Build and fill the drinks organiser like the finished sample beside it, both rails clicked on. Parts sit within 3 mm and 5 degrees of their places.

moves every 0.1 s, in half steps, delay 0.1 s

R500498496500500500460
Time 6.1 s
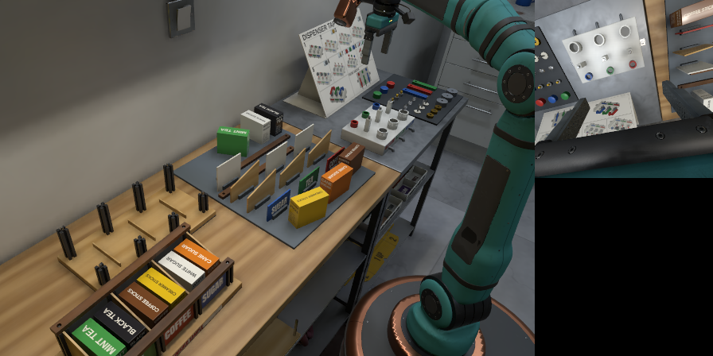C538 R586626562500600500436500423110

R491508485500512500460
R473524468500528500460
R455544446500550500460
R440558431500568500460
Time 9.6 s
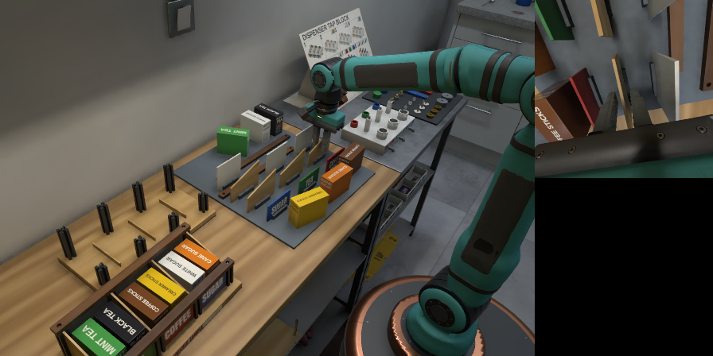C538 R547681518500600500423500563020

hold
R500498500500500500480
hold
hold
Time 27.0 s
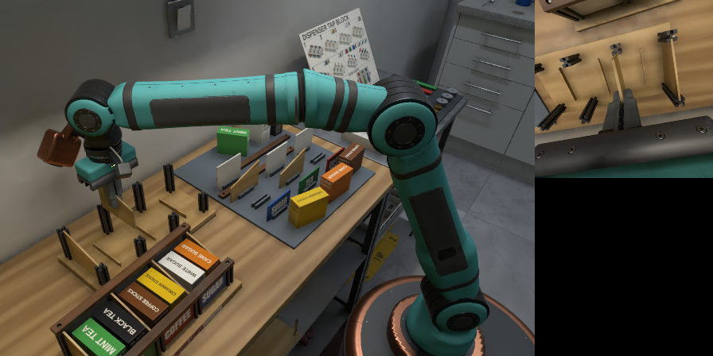C538 R426659423500600501440500420003

R498532502
R500528502
R502522500
R502522500
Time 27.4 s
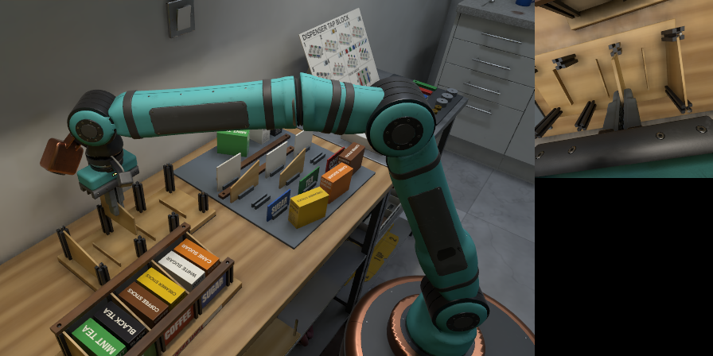C538 R426664423500600501440501420003

R502534500
R504550500
R504558500
R504558500
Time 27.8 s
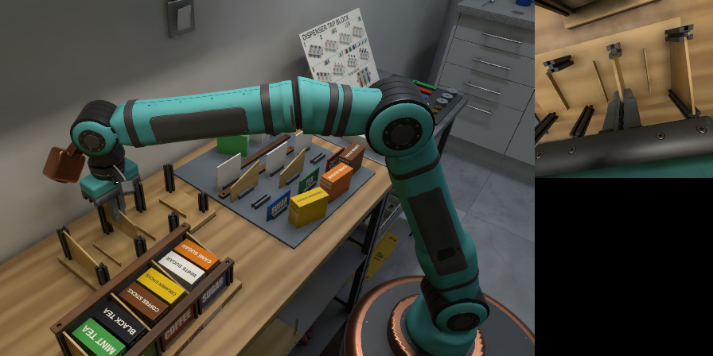C538 R426670423500600501440501420003

R502542500
R502526500
hold
hold
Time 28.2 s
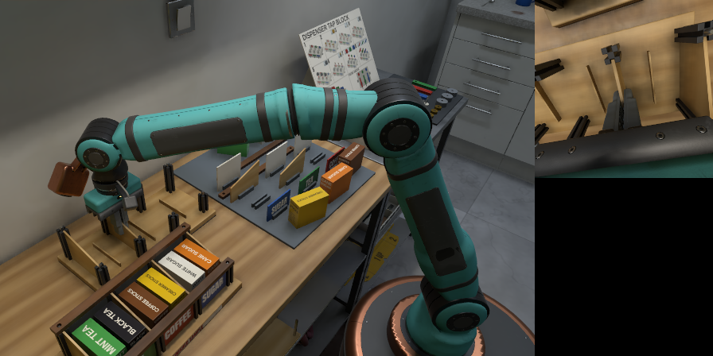C538 R426679423500600501440500420003

hold
R502498500500500500510
R502498500500500500509
hold
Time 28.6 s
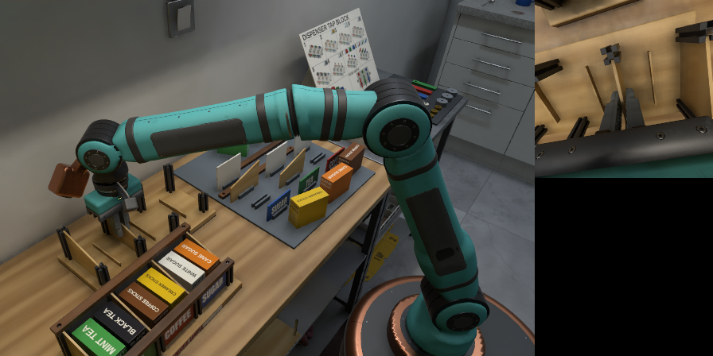C538 R426679423500600501440500420013

R504496500
hold
hold
hold
hold
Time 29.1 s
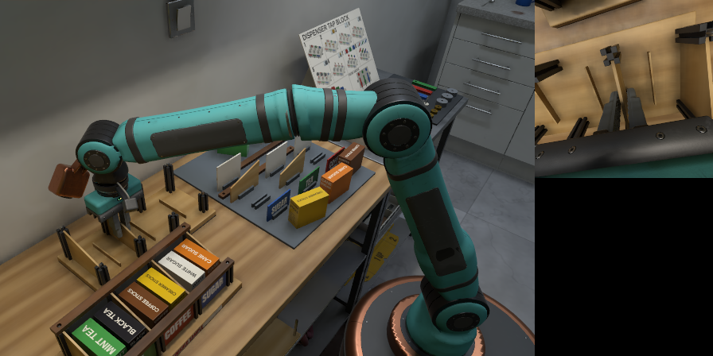C538 R426679423500600501440500420012

hold
hold
R502468500
R504436502
R517400513498504500500
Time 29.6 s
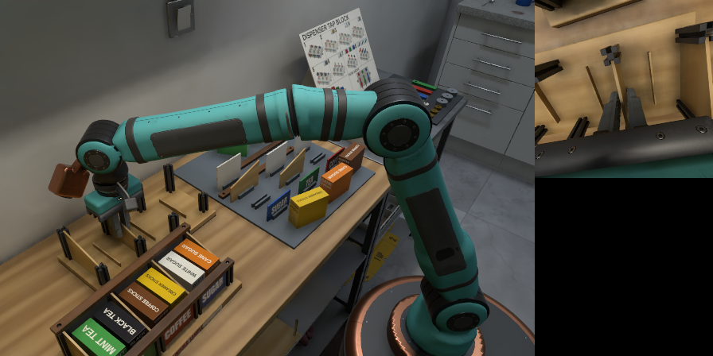C538 R426679423500600501440501420012

R536386527498514500508
R567406550500536500500
R592440570500558500500
R610476583500574500500
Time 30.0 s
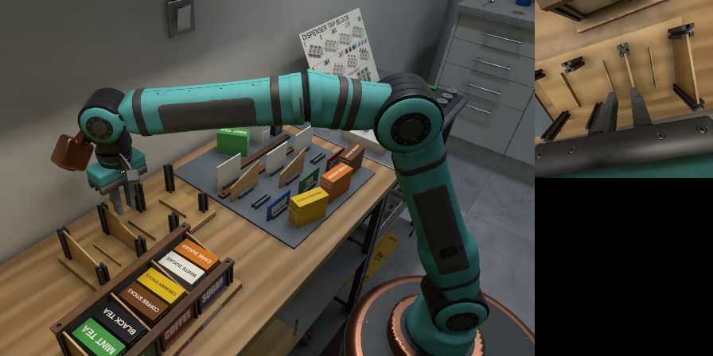C538 R431662427500600500434500425020

R616498588500582500500
R618510590500584500500
R618514590500584500500
R618514590500582500500
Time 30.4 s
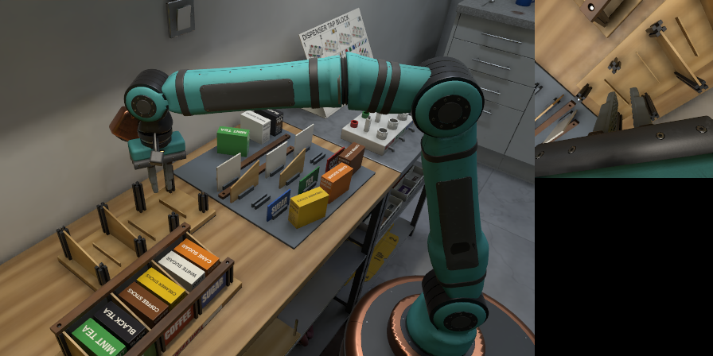C538 R450660442500600499407500462020

R618514590502582498500
R618514590502582498500
R618514590502584498500
R616514588502582500500
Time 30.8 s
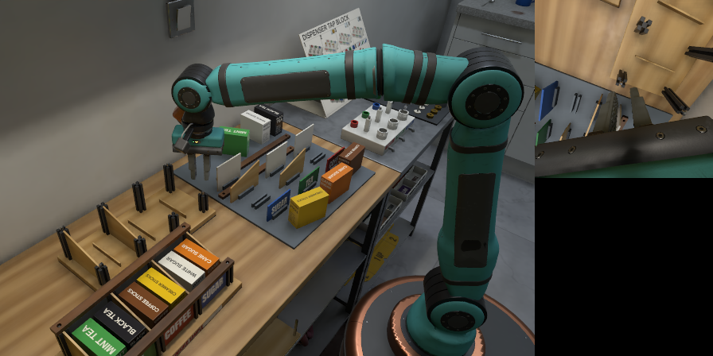C538 R469663457500600499401500511020

R610514585500578500500
R595512572500564500500
R573508556500548498500
R545504534502528498500
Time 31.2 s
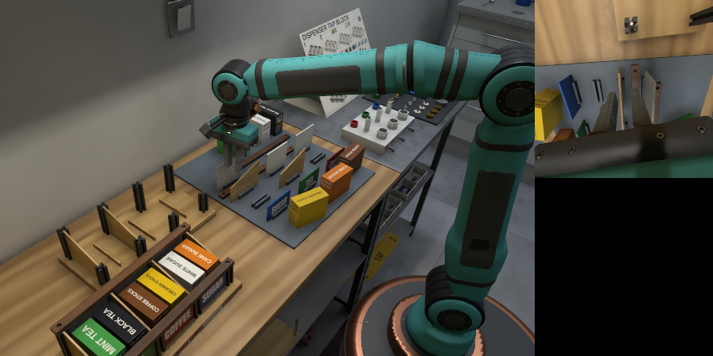C538 R486665470499600499413500550020

hold
hold
hold
hold
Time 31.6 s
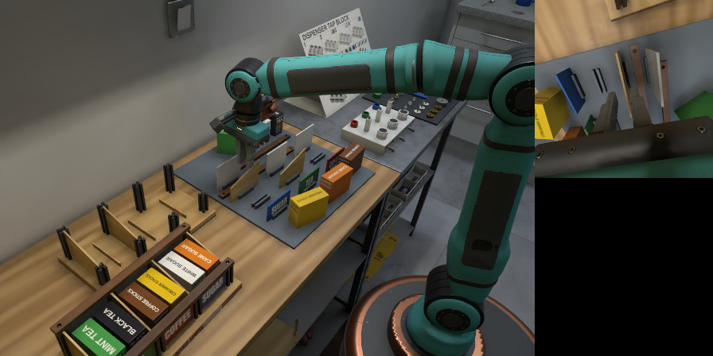C538 R493666475500600500423500564020

R502526500
R502554500
R502576500
R502578500
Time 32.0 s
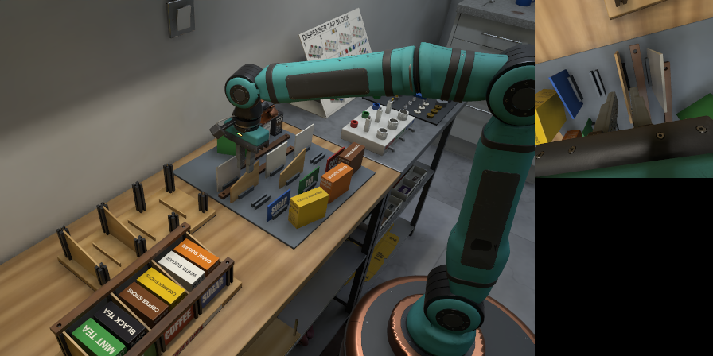C538 R493670476500600500423500564020

R502556500
R502534500
R502512500
hold
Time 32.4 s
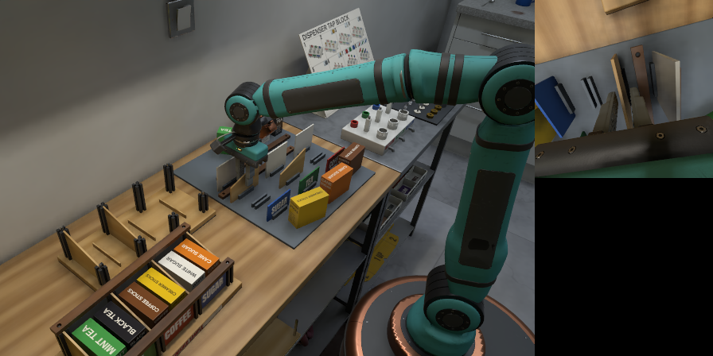C538 R493682476500600500423500564020

hold
R502498500500500500480
hold
hold
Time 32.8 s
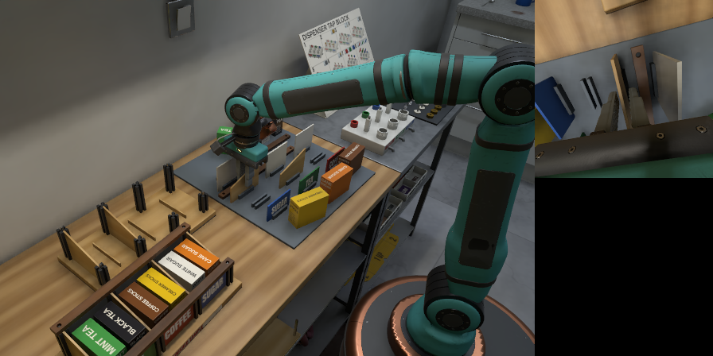C538 R493682476500600500423500564006

hold
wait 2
R502468500
R500436500
R495398494500498500500
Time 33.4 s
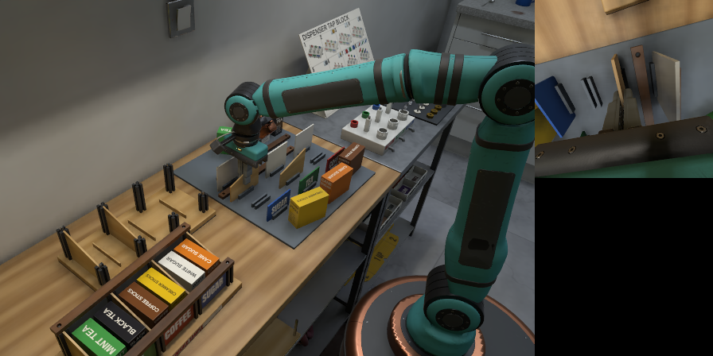C538 R493680476500600500423500564003

R485378487500494500500
R464390475500474500500
R441416463500450500500
R424448452500430500500
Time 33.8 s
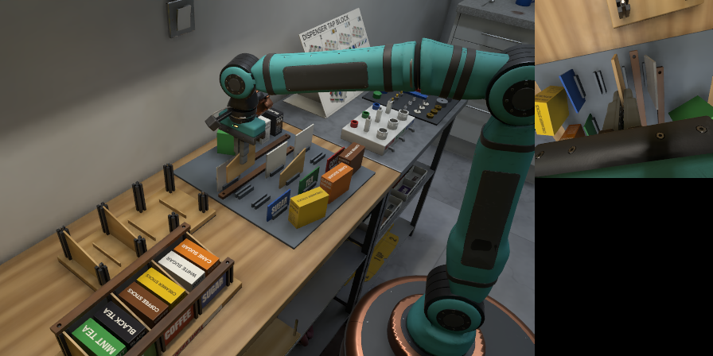C538 R489661473500600500418500557003

R415470445498420500500
R415484443498418500500
R415490443498418502500
R415494443498418502500
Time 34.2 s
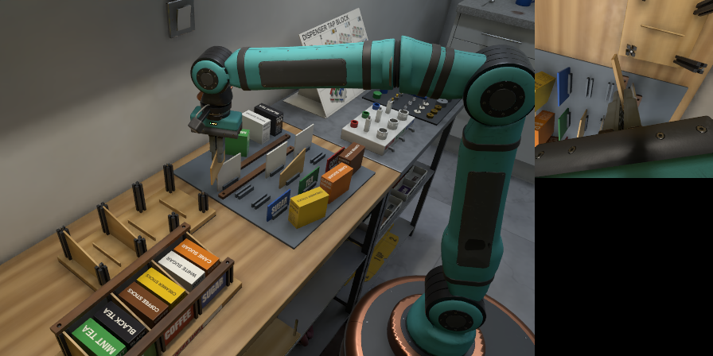C538 R475657464501600500401501514003

R413494443500418502500
R413494443500418502500
R413494443500418500500
R415494443498416500500
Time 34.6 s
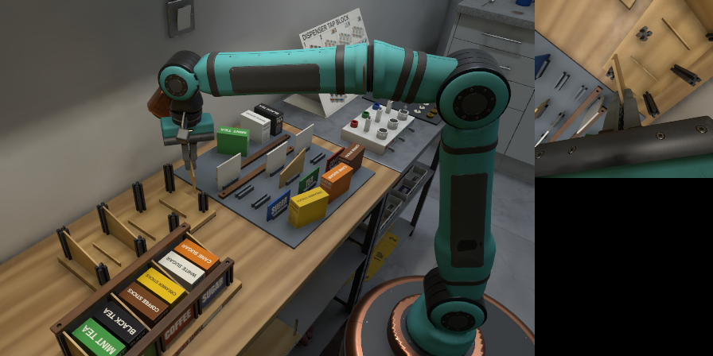C538 R459656454500600501406501466003

R417494445498418500500
R423496450498428502500
R436496459498442502500
R462496473498464502500
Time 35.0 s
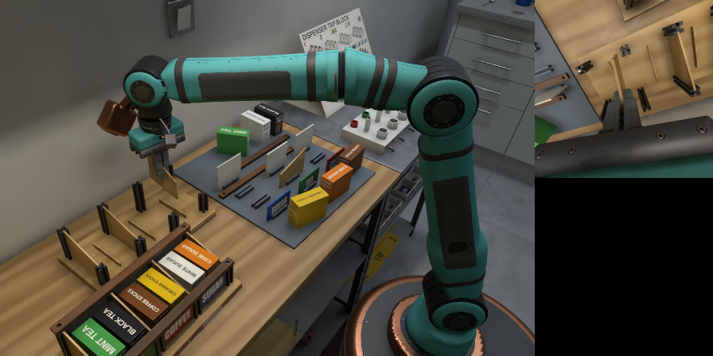C538 R445655445501600500431501427003

R483496487
hold
hold
hold
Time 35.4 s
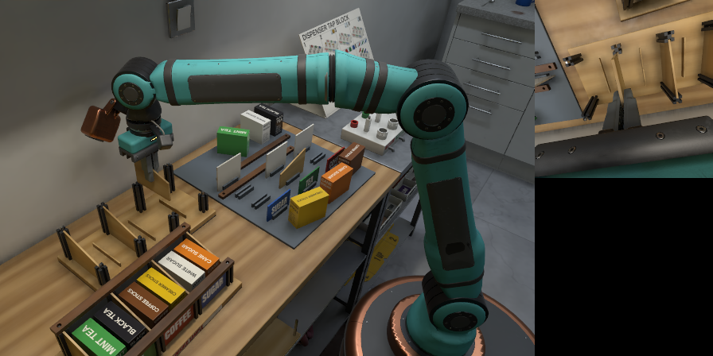C538 R441655443500600500440500420003

R502506502
R502514502502500500500
R502520502
R502522500
R500528502500500500500
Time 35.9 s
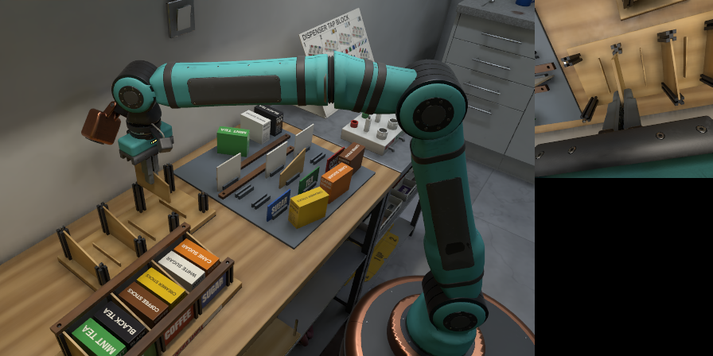C538 R441657443500600500440500420003

R500532502
R498532502
R500526502
R502522502
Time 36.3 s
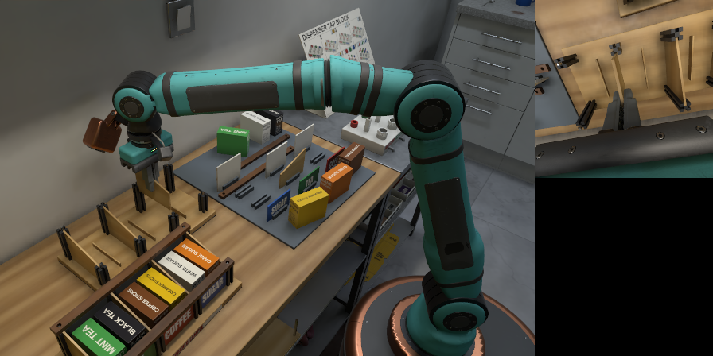C538 R441663443500600500440500420003

R502524502
R502536500
R502548500
R502558500
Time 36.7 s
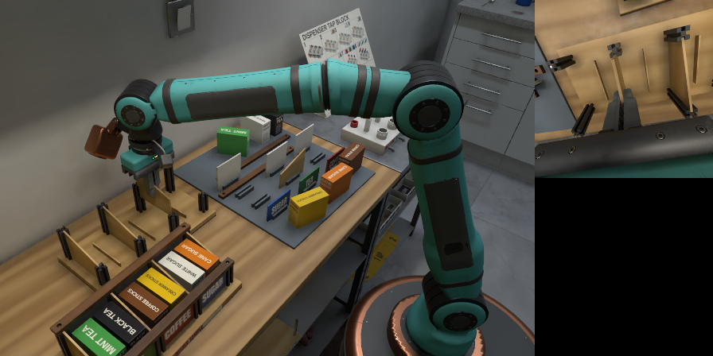C538 R441668443500600500440500420003

R502558500
R502544500
R502528500
hold
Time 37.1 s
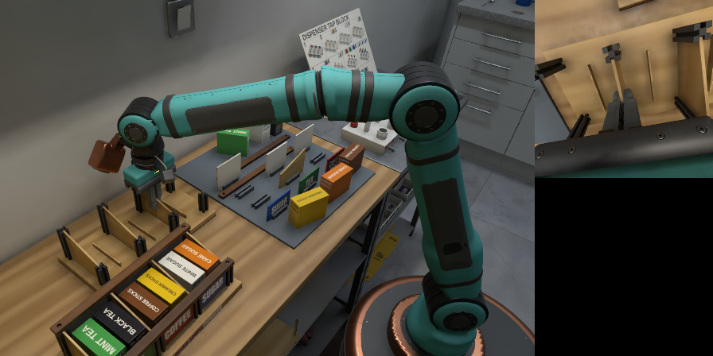C538 R441678443500600500440500420003

hold
hold
R502498500500500500510
R502498500500500500509
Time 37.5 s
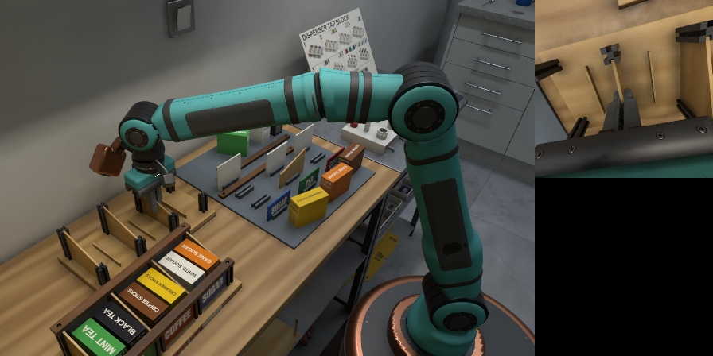C538 R441680443500600500440500420003

hold
hold
hold
hold
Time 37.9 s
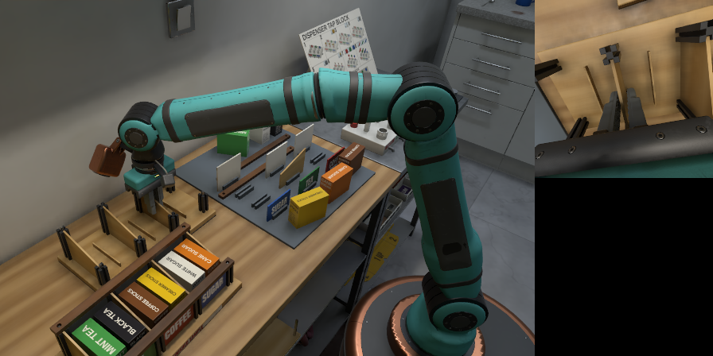C538 R441680443500600500440500420012

hold
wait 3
R502470500
R504442502
R515406507500502500500
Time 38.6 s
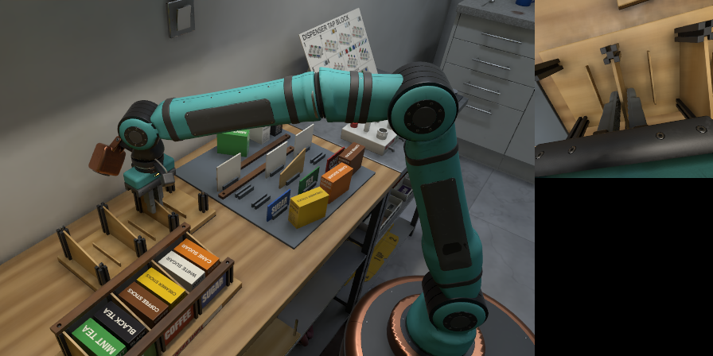C538 R441678443500600500440500420012

R532388517500508500508
R565402537500526500500
R597432556500548500500
R622470570500564500500
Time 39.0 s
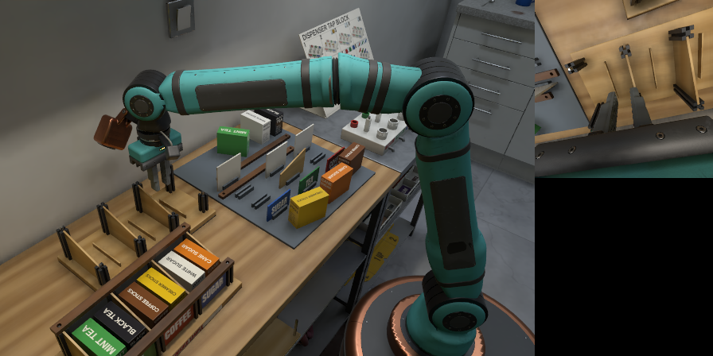C538 R447662447500600500433500425020

R631492575500572500500
R635506577500574500500
R635512577500576500500
R635512577502576500500
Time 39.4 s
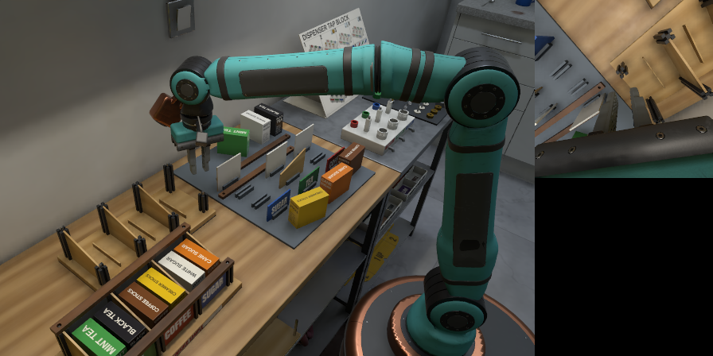C538 R469660460500600499409500459020

R635512577502574498500
R635512577502574498500
R635514577500574500500
R635514577500576500500
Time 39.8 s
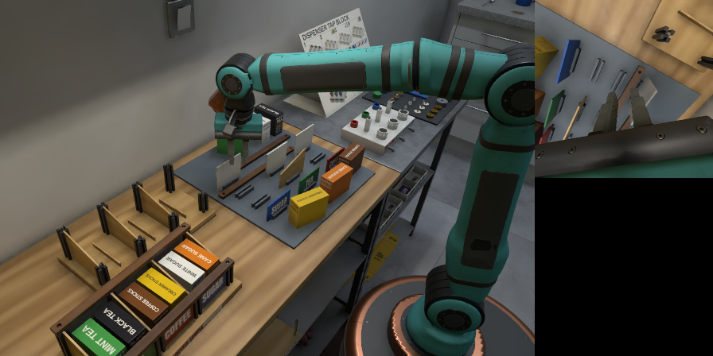C538 R491663473500600499400500503020

R633512577502574500500
R629512573502572498500
R618512568502566498500
R599510556502554498500
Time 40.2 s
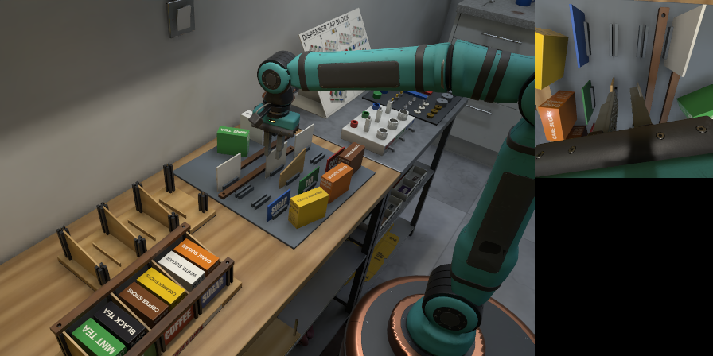C538 R514665485499600499411500545020

R574506544502538498500
R546504526502522498500
hold
hold
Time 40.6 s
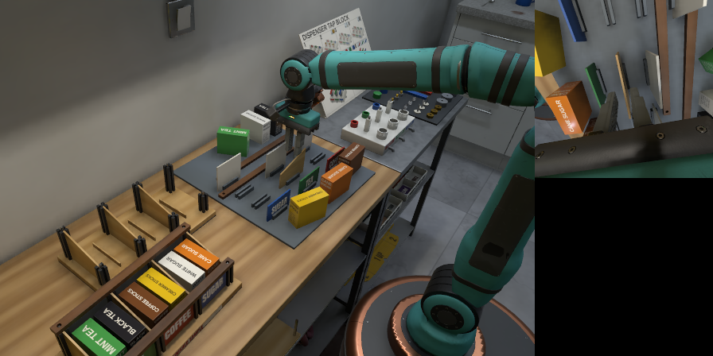C538 R526666492500600500423500563020

R502498500500500500500
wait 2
R502526498
R502554498
R500576500
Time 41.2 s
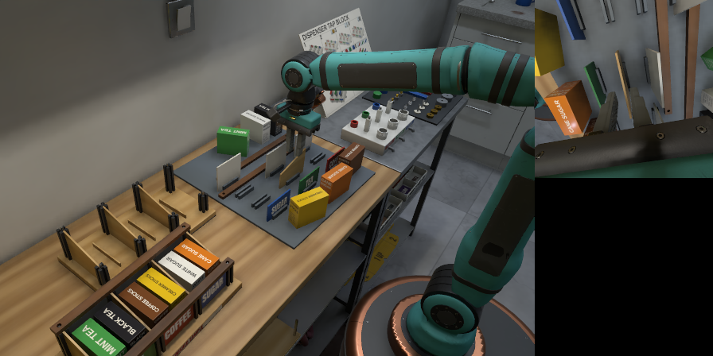C538 R526669492500600500423500564020

R500576500
R502558500
R502534498
hold
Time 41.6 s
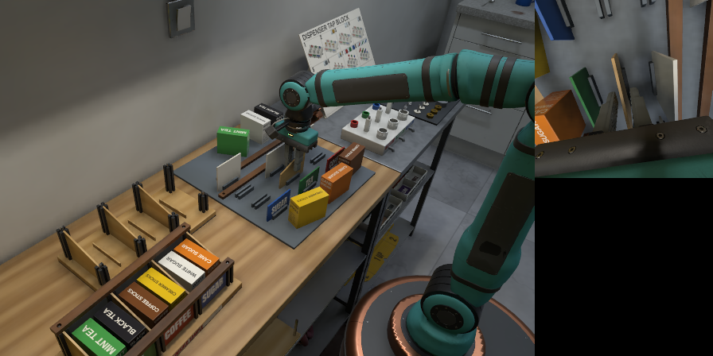C538 R526681493500600499423501564020

hold
R502500500
R502498500500500500480
hold
hold
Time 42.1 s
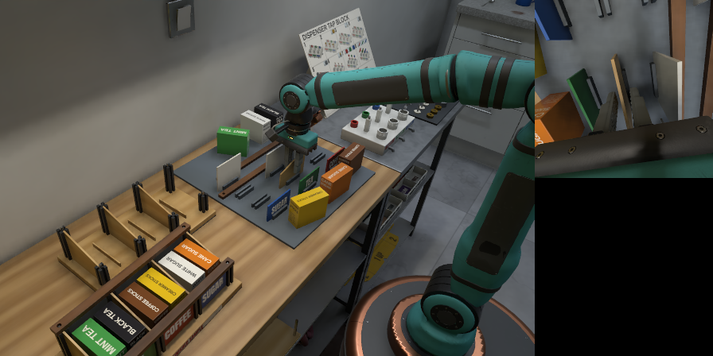C538 R526682492500600500423500564015

hold
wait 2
R502472500
R500442498
R492404495
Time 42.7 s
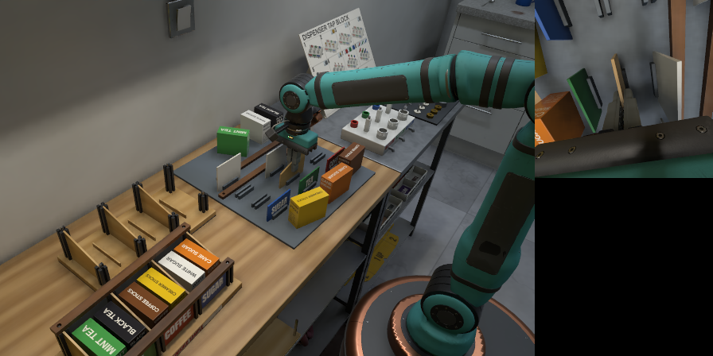C538 R526681493500600499423501564003

R477386488
R439396473
R404420458500498500500
R381450450500492500500
